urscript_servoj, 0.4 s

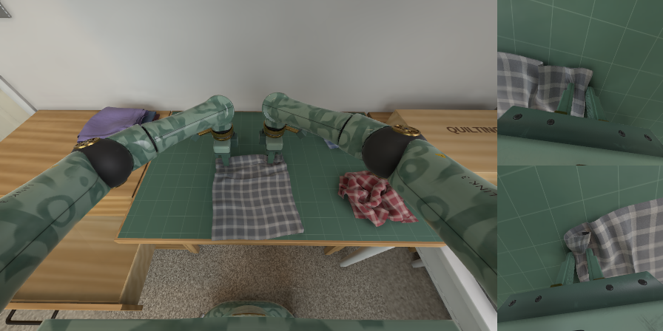R joints 82 7 -88 49 106 -94 -18, 602 -78 815, 0 1 -100, -100 0 0, 23. L joints 77 9 -78 56 99 -101 -14, 591 80 814, 1 0 -100, 100 -1 1, 23. Torso joints 294. Base. Head 0 52. Camera 159 0 1323, 62 0 -78, 0 -100 0
servoj([1.4376, 0.1237, -1.5401, 0.8637, 1.8474, -1.6435, -0.3163]) # right
rq_move(203) # right
servoj([1.3456, 0.1658, -1.3625, 0.9761, 1.7239, -1.7637, -0.2436]) # left
rq_move(202) # left
set_torso([0.294])
set_base([0.000, 0.000, 0.0000])
set_head([0.0017, 0.9006])

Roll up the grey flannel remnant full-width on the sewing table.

servoj([1.4361, 0.1410, -1.5444, 0.9047, 1.8464, -1.6456, -0.2909]) # right
rq_move(216) # right
servoj([1.3386, 0.1823, -1.3678, 1.0162, 1.7242, -1.7672, -0.2185]) # left
rq_move(216) # left
set_base([0.000, 0.000, 0.0001])
set_head([0.0017, 0.9019])
